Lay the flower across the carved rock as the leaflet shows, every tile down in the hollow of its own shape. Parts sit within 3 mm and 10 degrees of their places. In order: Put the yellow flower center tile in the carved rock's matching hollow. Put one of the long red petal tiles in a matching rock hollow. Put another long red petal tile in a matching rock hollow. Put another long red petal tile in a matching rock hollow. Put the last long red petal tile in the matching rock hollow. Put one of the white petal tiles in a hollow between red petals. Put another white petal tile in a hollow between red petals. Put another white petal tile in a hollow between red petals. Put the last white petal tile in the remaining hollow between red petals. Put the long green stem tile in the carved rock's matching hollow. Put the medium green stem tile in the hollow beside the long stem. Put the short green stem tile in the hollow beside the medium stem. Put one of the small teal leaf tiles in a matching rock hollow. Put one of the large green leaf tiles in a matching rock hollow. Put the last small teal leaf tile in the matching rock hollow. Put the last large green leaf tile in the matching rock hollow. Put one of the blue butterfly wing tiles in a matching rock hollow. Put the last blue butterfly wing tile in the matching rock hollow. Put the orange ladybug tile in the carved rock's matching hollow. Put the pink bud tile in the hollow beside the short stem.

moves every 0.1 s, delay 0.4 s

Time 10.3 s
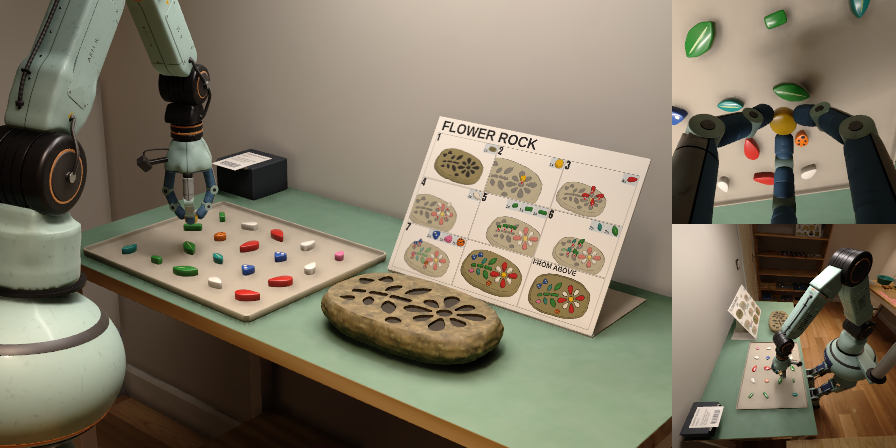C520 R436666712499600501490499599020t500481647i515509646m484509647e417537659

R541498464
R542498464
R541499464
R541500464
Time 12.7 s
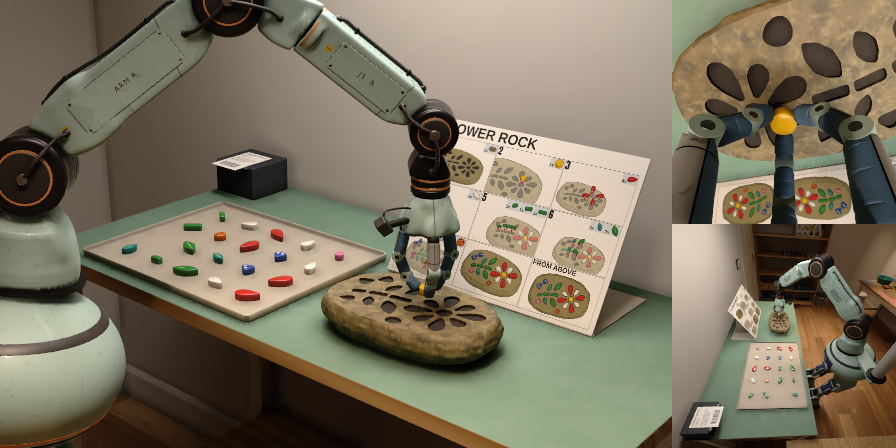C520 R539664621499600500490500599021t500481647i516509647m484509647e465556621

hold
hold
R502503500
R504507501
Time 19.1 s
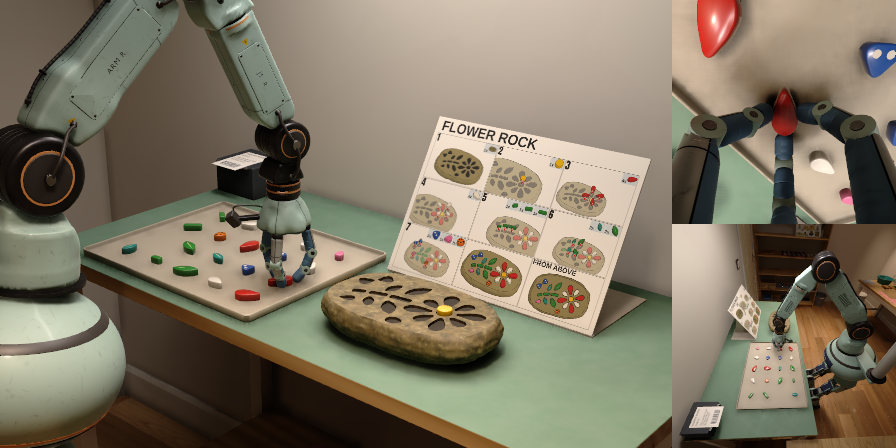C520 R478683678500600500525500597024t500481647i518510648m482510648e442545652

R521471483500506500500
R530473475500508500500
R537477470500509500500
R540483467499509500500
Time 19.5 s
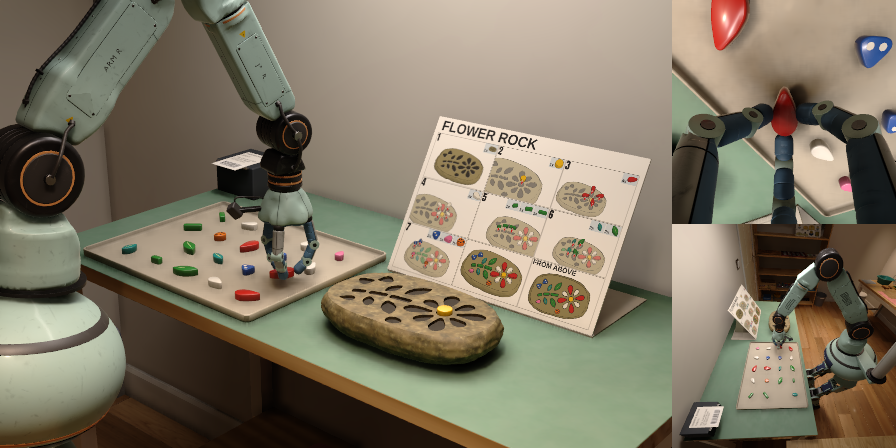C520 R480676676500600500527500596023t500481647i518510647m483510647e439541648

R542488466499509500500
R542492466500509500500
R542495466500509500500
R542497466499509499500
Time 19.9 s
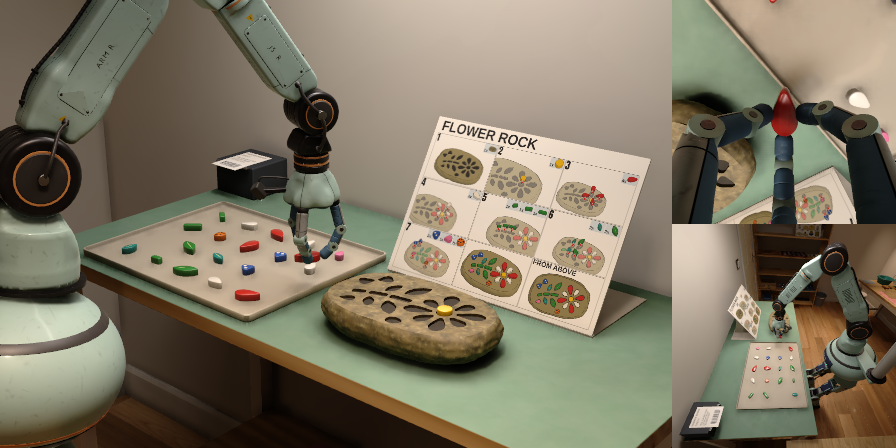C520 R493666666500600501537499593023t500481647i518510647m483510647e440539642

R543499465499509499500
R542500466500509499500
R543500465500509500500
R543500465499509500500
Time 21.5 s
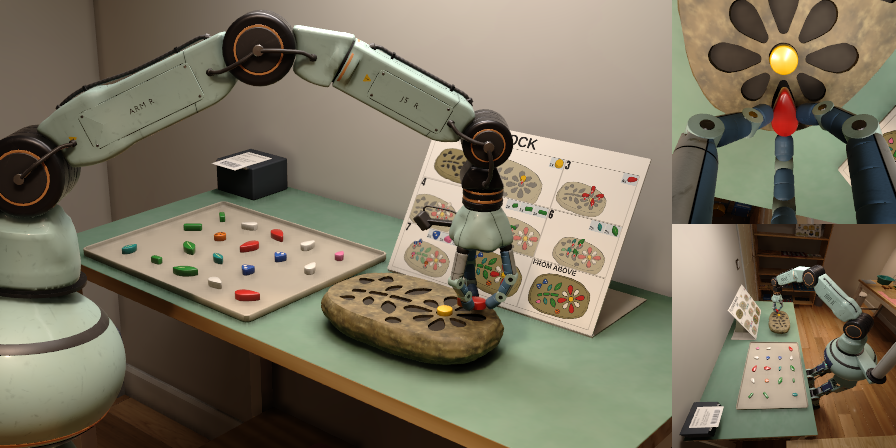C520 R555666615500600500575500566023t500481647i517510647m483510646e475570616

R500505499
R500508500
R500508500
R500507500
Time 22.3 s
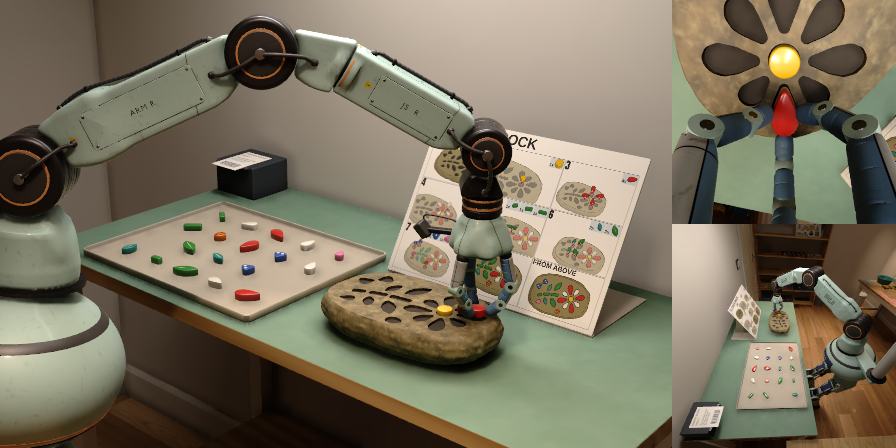C520 R555669615500600500575500566023t500481647i517510647m483510646e476571616

Rt500503499i497498499m503498499
Rt500501500i499499500m501499500
R500499500t500499500i501501500m499501500
Rt500497500i503502500m497502500
Rt500495500i504502500m496503500
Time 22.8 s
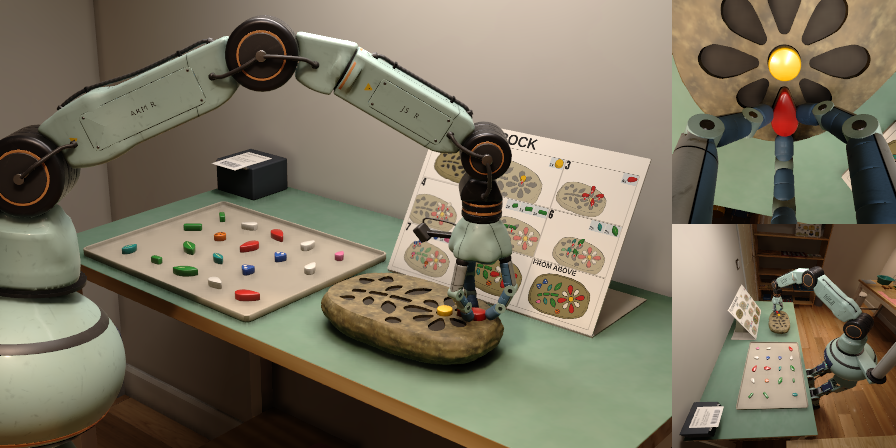C520 R555670615500600500575500566023t500481647i517510647m483510646e476572616

Rm497502500
Rt500497500i502501500
hold
R500499500
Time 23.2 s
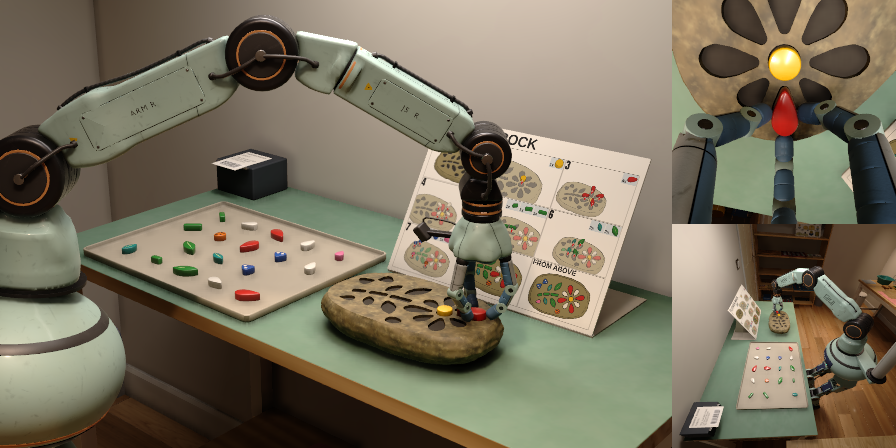C520 R555670615500600500575500566028t500479647i519511647m481511647e476572616

R499494501
R496488504500501500500
R487486514500503500500
R477489525500505500500
R469493535500508501500
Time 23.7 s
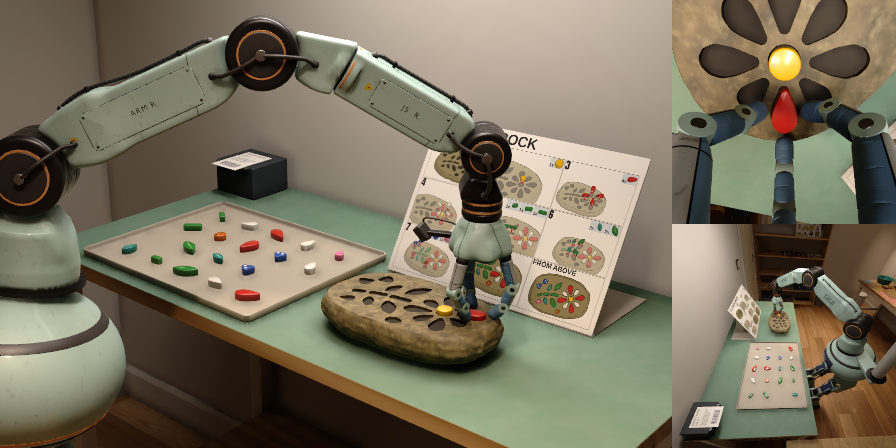C520 R555669615500600500575500566034t500475647i522513647m479513647e475571617

R465497540500510501500
R463499541500511500500
R462499542500512500500
R462500542501511501500
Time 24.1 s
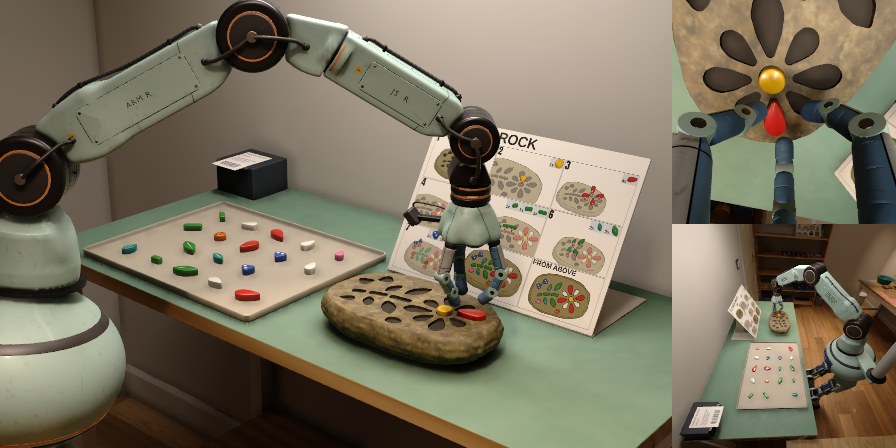C520 R550665620501600500578500563034t500475647i522513647m478513647e471564620

R462500543501511501500
R463500542500511501500
R462500543500511501500
R463500541500511500500
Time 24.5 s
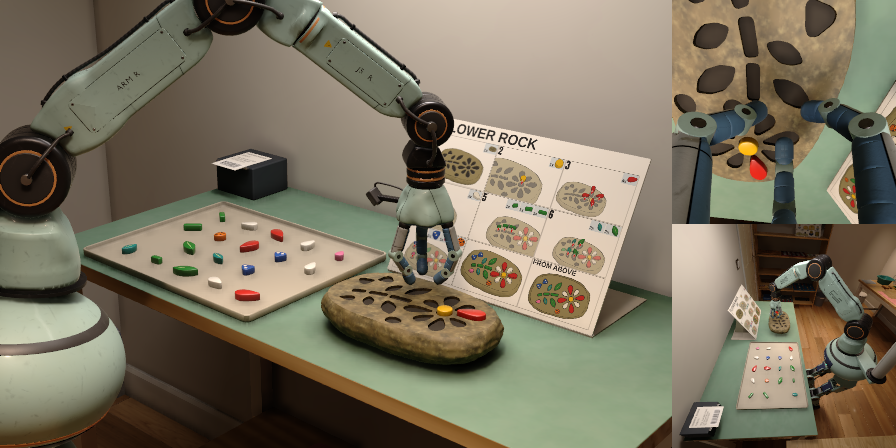C520 R534664638501600499587500549034t500475647i522513647m478513647e462553629

R463500541501511500500
R462500542501511501500
R462500542500511501500
R463501542500511500500
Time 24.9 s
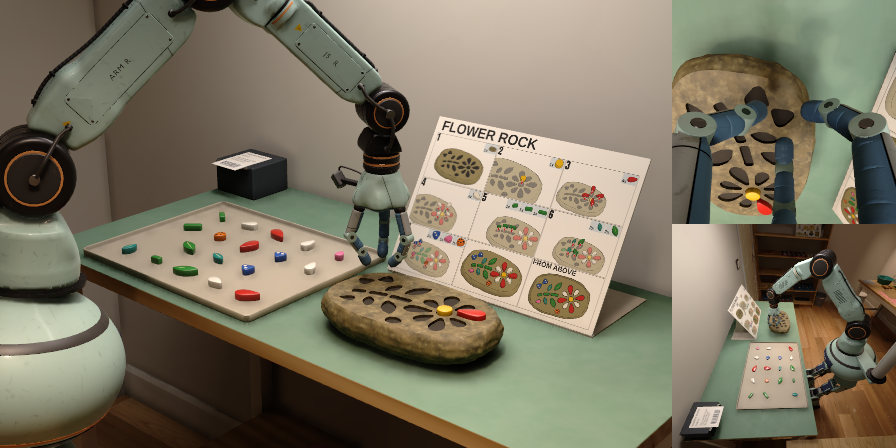C520 R515664659500600499595500532034t500475647i522513647m478513647e450545639

R463502541501511501500
R462503542501511501500
R464504541500511500500
R463506543500512500500
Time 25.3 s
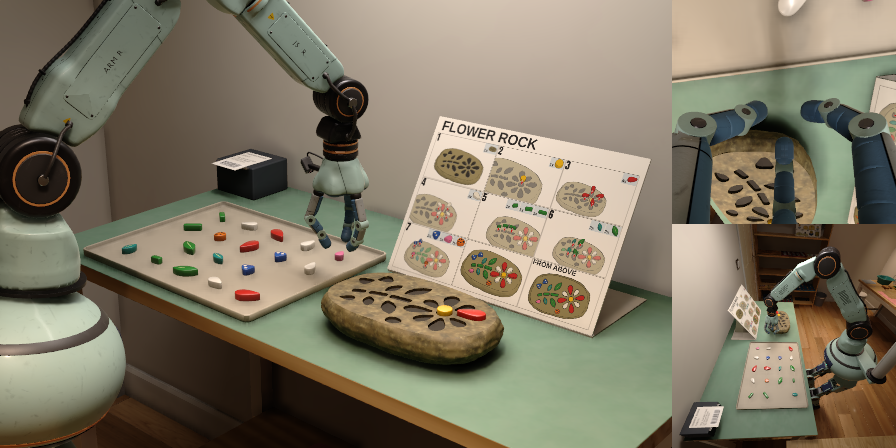C520 R499664677501600499599499516034t500475647i522513647m478513647e442542646

R462507543501512501500
R462509542501511501500
R465512539501511500500
R468515537500510500500
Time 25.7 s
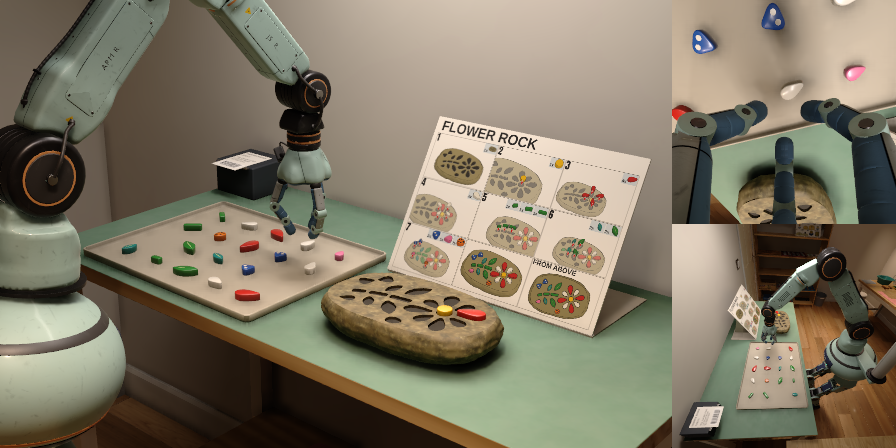C520 R485665693501600499600499501034t500475647i522513647m478513647e437542652

R473516531500509500500
R482516520501507501500
R490515511501505501500
R496509505
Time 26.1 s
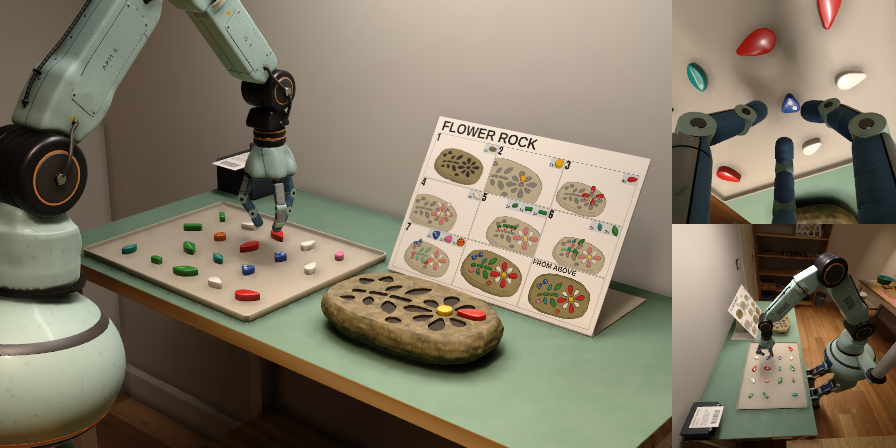C520 R468669711500600500599500484034t500475647i522513647m478513647e432545661

hold
hold
hold
hold
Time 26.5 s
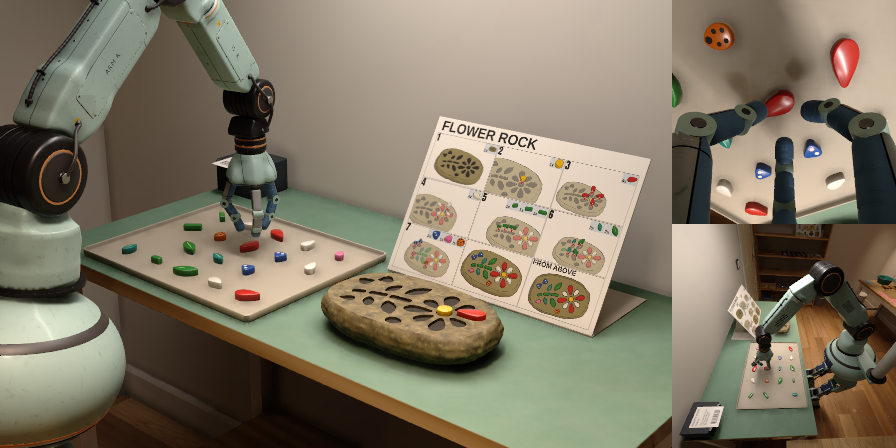C520 R460676721500600499596500473034t500475647i522513647m478513647e430550669

R500505500
R500510500
R501513500
R501512500
R500509500
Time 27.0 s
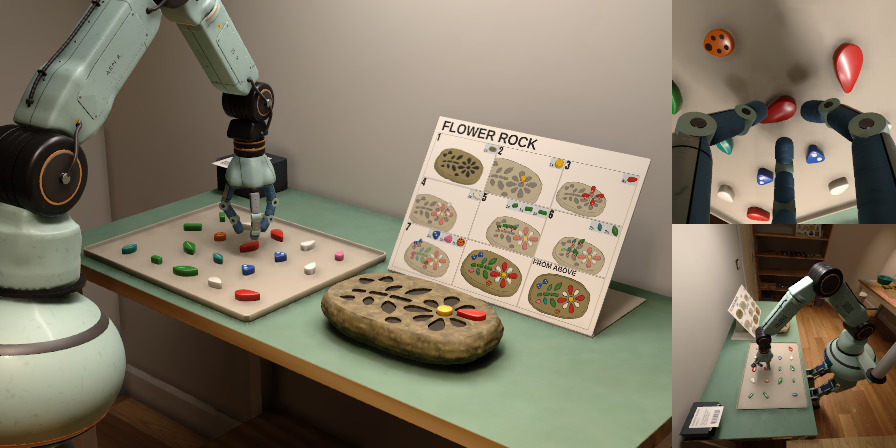C520 R460677721500600500596500473034t500475647i522513647m478513647e430551670

R500506500
hold
hold
hold
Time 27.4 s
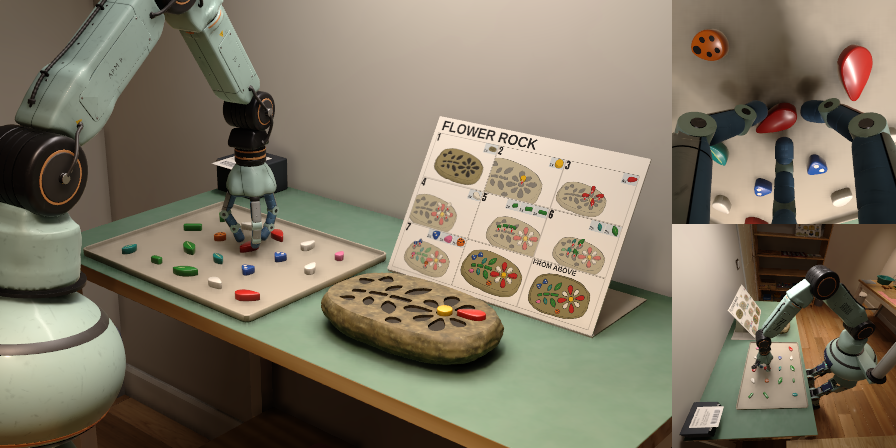C520 R460682721500600500596500473034t500475647i522513647m478513647e432554672

Rt500506500i495497500m504497500
hold
Rt500506500i495497500m505497500
Rt500506500i495497500m505497500
Rt500502499i498499499m502499499
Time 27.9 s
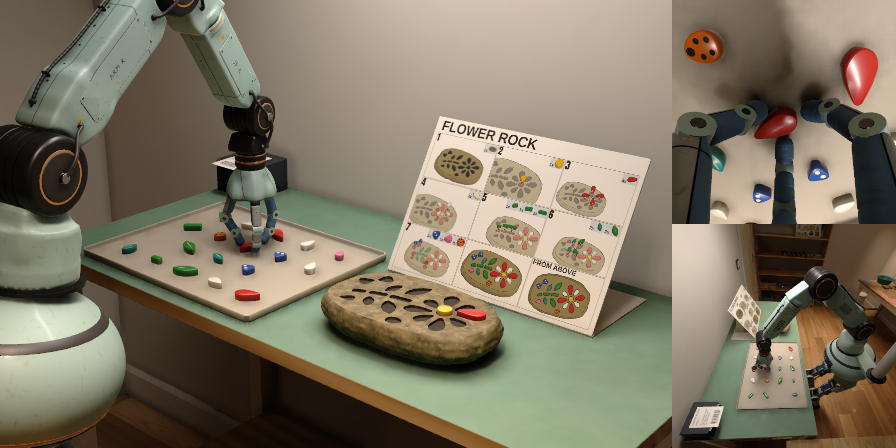C520 R460683721500600500596500473034t500475647i522513647m478513647e432554672

Rt500504498i495497497m505497497
R500497500
R500490500
R505482495
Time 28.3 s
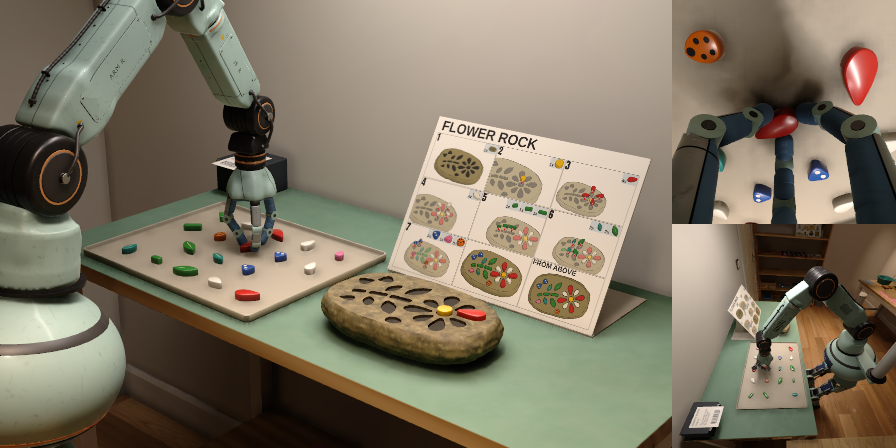C520 R460683721500600500596500473024t500481648i517510648m482511648e432554672

R512476487500499500500
R521475477500497500500
R530477469500495500500
R535480465500494500500
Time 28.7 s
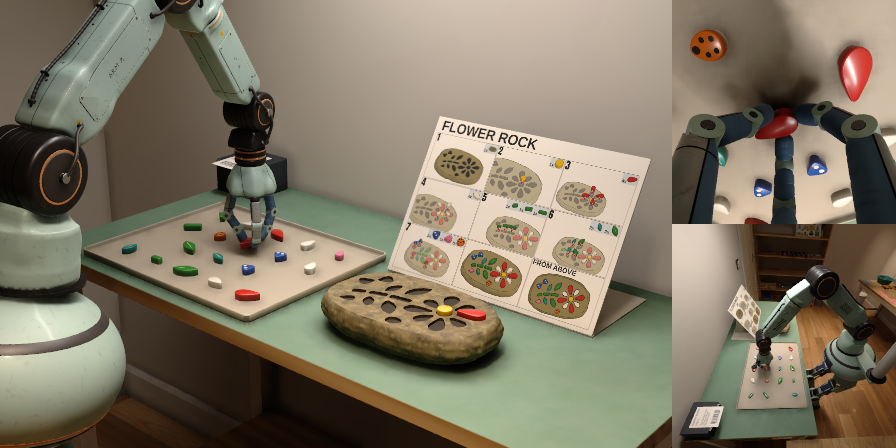C520 R460679720500600500596500473023t500481647i517510646m482510647e431552670

R536484462500494500500
R536489462499494500500
R538491461499494500500
R538493461499494500500
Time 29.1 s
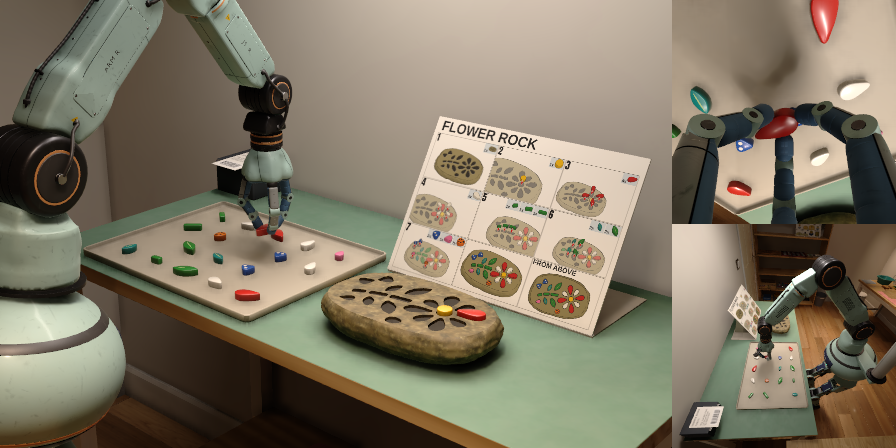C520 R472669708500600501598500480023t500481647i517510646m482510646e433545660

R538494461500494499500
R538496460500494499500
R537498461499495500500
R538499461499495500500
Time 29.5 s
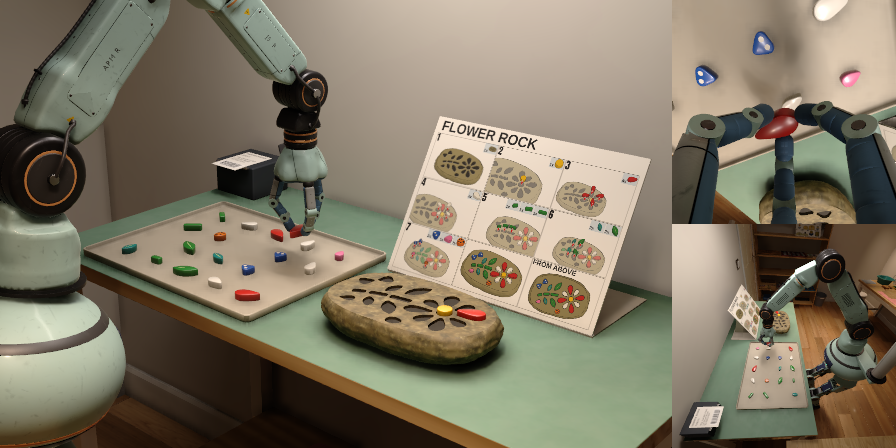C520 R487665693499600500599501487023t500481647i517510646m482510646e437543653

R538500461499494499500
R538500462500494499500
R539500461500494500500
R538500461499494500500
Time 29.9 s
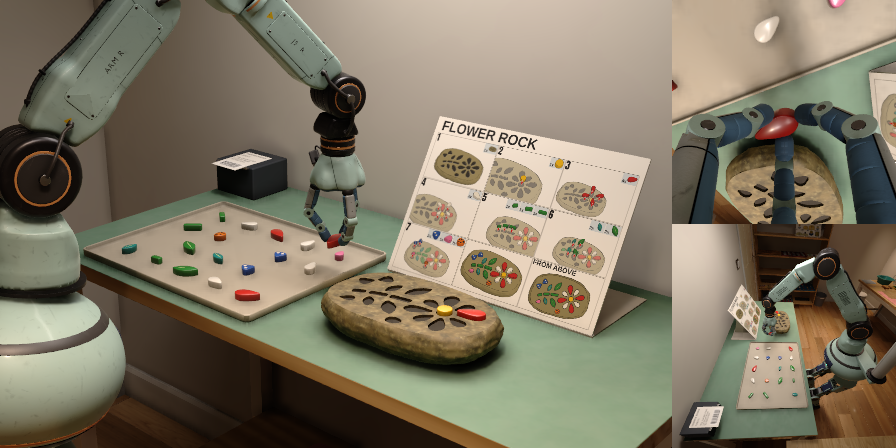C520 R503663676499600500600501496023t500481647i517510646m482510646e444544646

R538500460499494499500t500504498i496498499m504496498
R539500460500494499500
R539500460500495499500
R536501463500495500500
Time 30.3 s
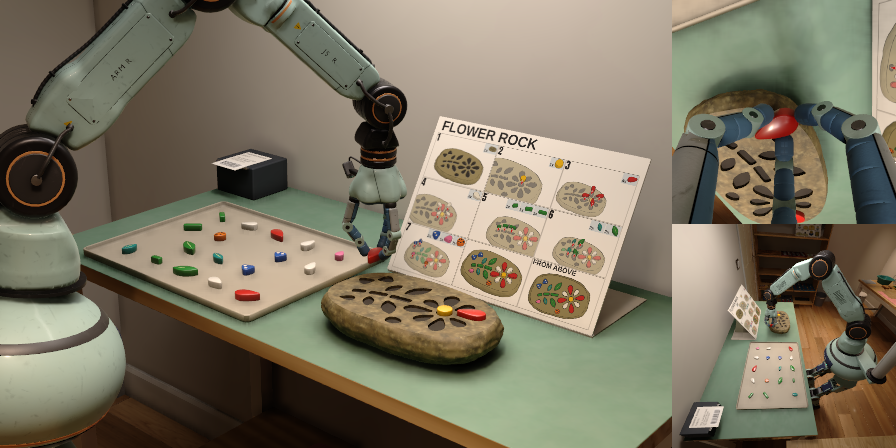C520 R522663657499600500600501506023t500481647i517510646m482510646e455549637

R533502466499495500500
R526505473499496499500
R517507482500497499500
R510506490
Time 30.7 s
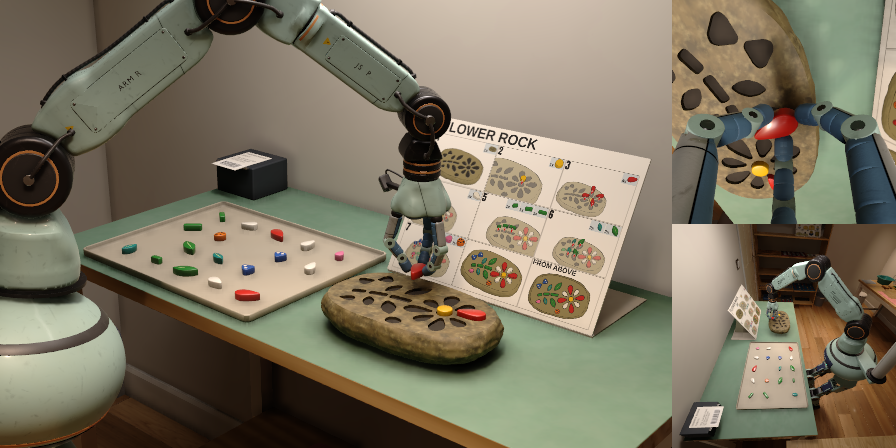C520 R539663640499600501599501515023t500481647i517510647m482510646e465557629

hold
hold
hold
R500503500500498500500
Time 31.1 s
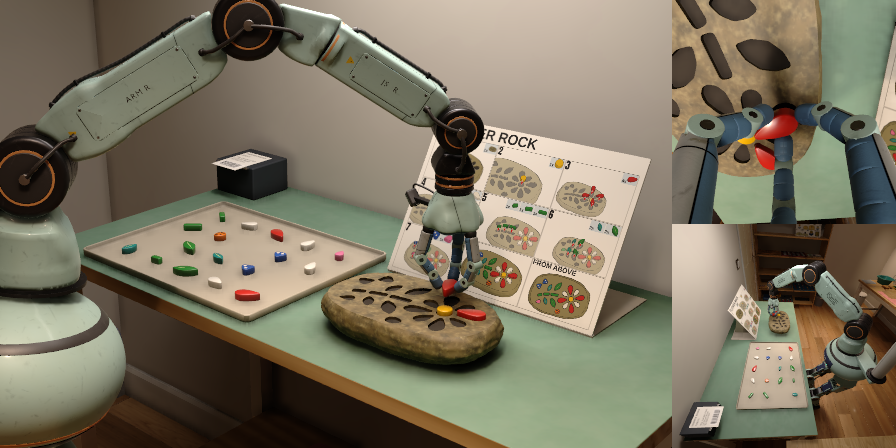C520 R547666631500600500598500519023t500481647i517510647m482510646e470564625

R500506500500497500500
R500507500
R499507500500499500500
R499506500
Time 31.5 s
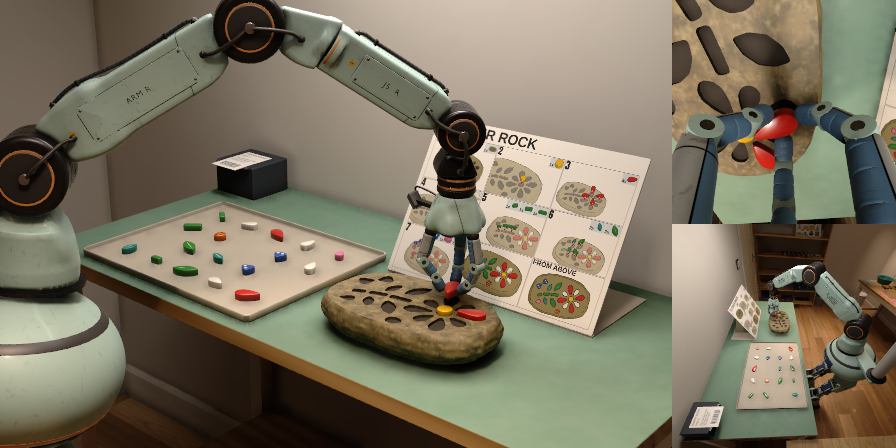C520 R547666631500600500598500520023t500481647i517510647m482510646e470564625

R500504500
hold
hold
R500500500
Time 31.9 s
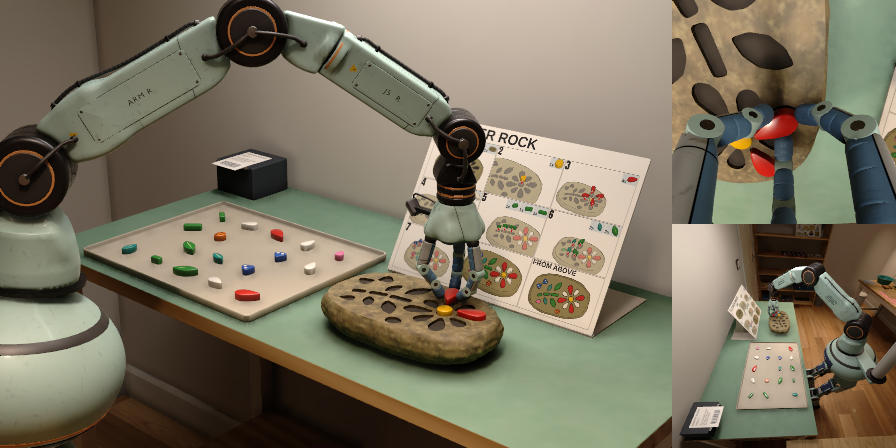C520 R547669631500600500597500522023t500481647i517510647m482510646e471565625

hold
Rt500503499i497498499m503498499
Rt500501500i499499500m501499500
Rt500499500i501501500m499501500
Rt500497500i503502500m497502500
Rt500495500i505503500m496503500
Rm496502500
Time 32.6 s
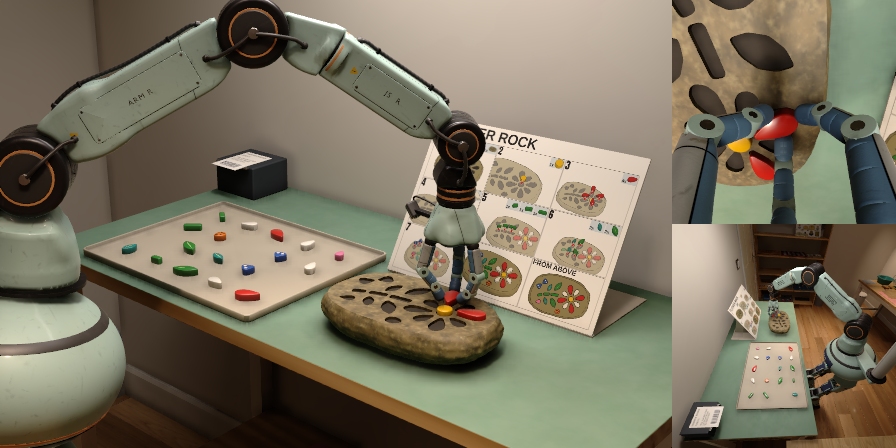C520 R547670631500600500597500522023t500481647i517510647m482510647e471565625

Rm498501500
hold
R500498500
R499493501
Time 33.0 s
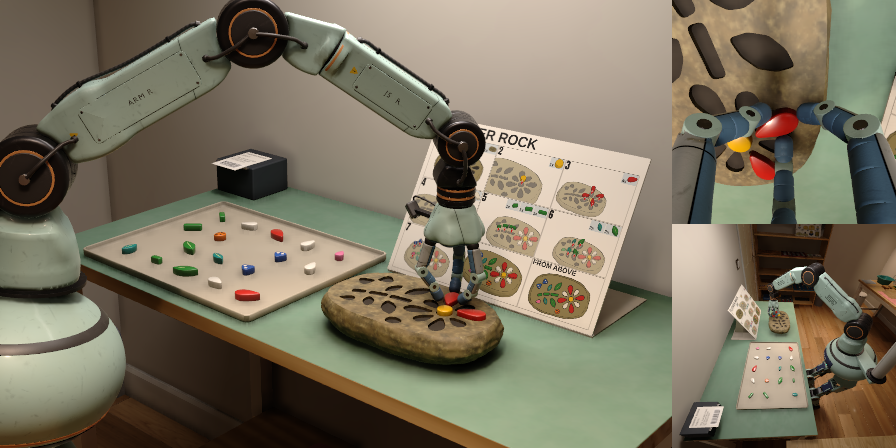C520 R547670631500600500597500522029t500478647i519511647m480512647e471565625

R495488502
R482486506500502500500
R469488511500504500500
R457492516500505500500
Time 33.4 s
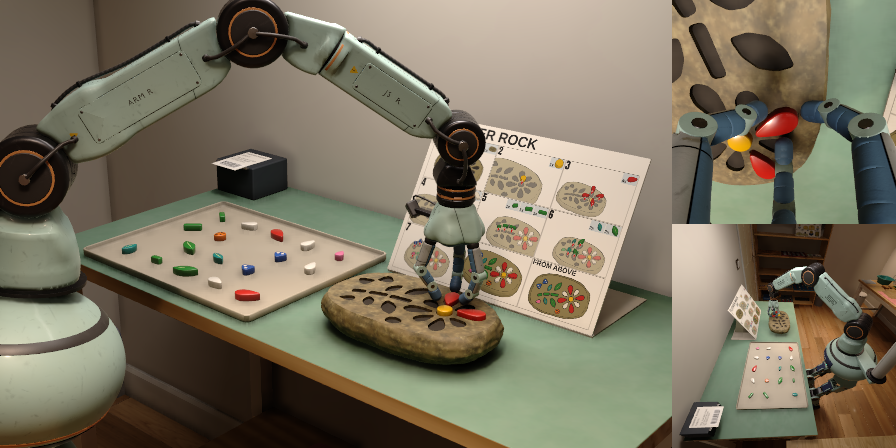C520 R547669631500600500597500522034t500475647i522513647m478513647e471565625

R451497518500506500500
R448499519500507500500
R448500519500507501500
R447501519500508501500
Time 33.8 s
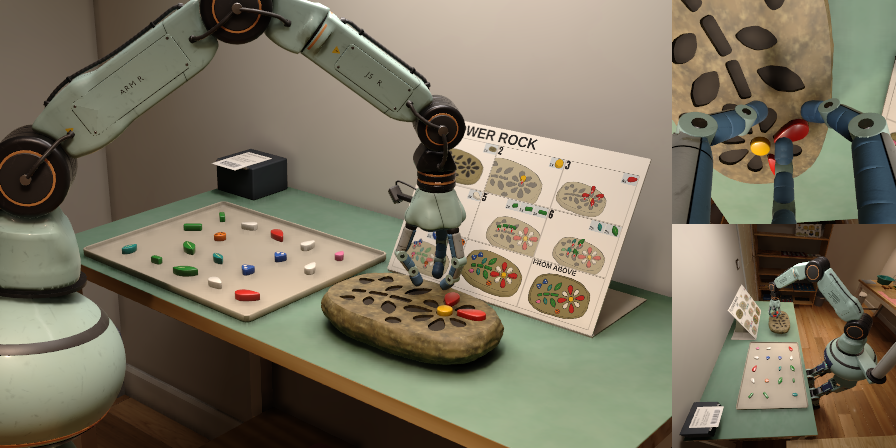C520 R537664635500600500598500519034t500475647i522513647m478513647e465557627

R447502519500508501500
R448503519500507501500
R449504519500507501500
R449505519500507501500
